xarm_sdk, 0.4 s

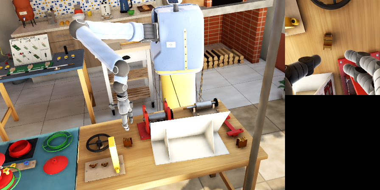R 767 -342 158, -2 1 -100, -100 1 2, 45, tips 0 -34 176, 15 33 178, -15 33 178. Base. Camera 1887 -82 1039, -85 -11 -52, -7 99 -11
arm.set_servo_cartesian([766.5, -341.9, 158.2, 178.7, 0.5, -90.3])
arm.set_gripper_position(251)
arm.move_thumb(0.0, -34.3, 176.1)
arm.move_index(15.2, 33.1, 177.8)
arm.move_middle(-15.2, 33.3, 177.8)
base.move(0.0, 0.0, 0.0)

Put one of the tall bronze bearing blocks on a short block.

arm.set_servo_cartesian([779.3, -356.6, 114.0, 180.2, 0.1, -92.3])
arm.set_gripper_position(254)
arm.move_thumb(0.0, -34.6, 176.2)
arm.move_index(15.2, 33.4, 177.9)
arm.move_middle(-15.2, 33.9, 177.8)
base.move(-0.1, -0.1, 0.0)
